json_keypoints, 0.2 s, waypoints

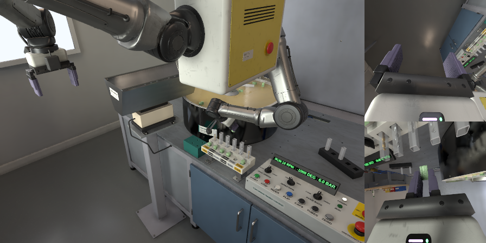R 143 -251 253, -17 -62 -76, 97 -26 0, 16. L 313 438 635, 0 0 -100, 0 -100 0, 94. Base. Camera -438 622 858, 65 -59 -48, -69 -72 -6
{"right": {"points": [162.8, -175.9, 344.7, 125.2, -245.9, 253.0, 160.0, -255.2, 252.9]}, "left": {"points": [313.2, 437.9, 754.5, 313.2, 381.2, 634.4, 313.2, 495.2, 634.6]}, "base": [0.0, 0.0, 0.000]}

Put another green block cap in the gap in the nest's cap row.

{"right": {"points": [126.0, -112.3, 292.0, 96.1, -204.6, 219.7, 125.9, -209.2, 219.5]}, "left": {"points": [313.1, 437.6, 754.1, 313.1, 380.6, 634.1, 313.2, 494.6, 634.2]}}
